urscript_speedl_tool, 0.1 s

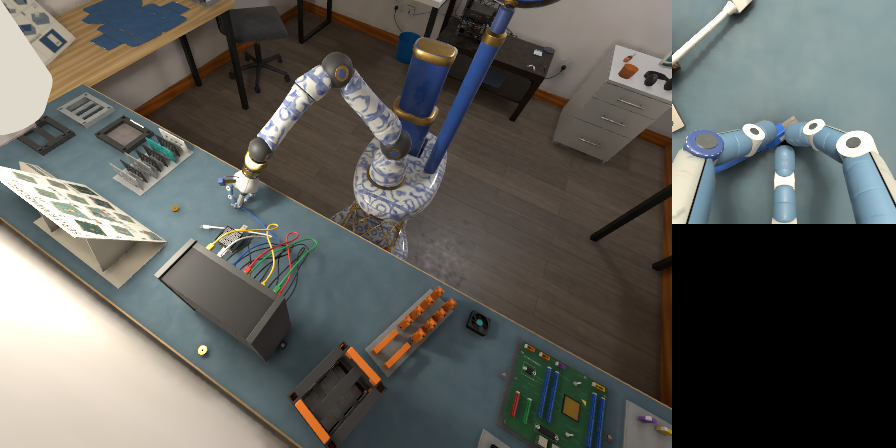R -295 932 650, -44 88 -19, -9 17 98, 12, tips 0 -16 146, 10 4 144, -13 8 146. Base. Camera 953, 6 85 52, 100 -7 0

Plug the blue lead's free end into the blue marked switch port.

speedl(in_tool([0.000, 0.000, 0.000, 0.00, 0.00, 0.00]), a=5)
rq_move(206)
set_thumb([0.000, -0.016, 0.005])
set_index([0.012, 0.013, 0.008])
set_middle([0.000, 0.000, 0.000])
set_base([0.000, 0.000, 0.00])
